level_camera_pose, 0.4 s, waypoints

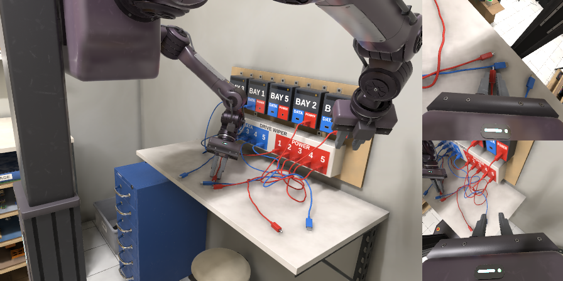R 319 212 664, 9 79 61, 99 0 -15, 27. L 37 433 944, -25 78 -58, -97 -18 18, 15. Base. Camera 453, 2 31 95, 100 -5 0
R580553416509579561599500485027 L509608486475578442403482518015 B500500500

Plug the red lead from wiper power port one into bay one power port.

L509594486476578442403482517000
